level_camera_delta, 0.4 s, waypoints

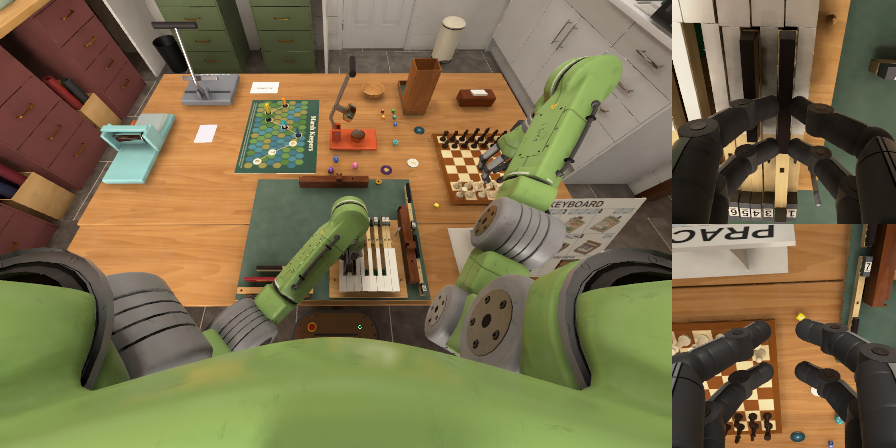R 439 498 408, 0 100 0, -100 0 1, 17, tips 18 -17 146, 18 17 147, -18 16 147, -18 -16 147. L 30 680 243, 0 100 5, -100 1 -1, 4, tips 19 10 146, 18 -10 146, -18 -10 146, -18 10 146. Base. Head 0 63. Camera 1561, 0 89 45, 100 0 0

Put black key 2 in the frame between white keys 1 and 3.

R500500500500500500501t500500500i500500500m500500500r500500500 L500507501498500500496t500484492i500524487m500523488r500476487 B500500500 E500499
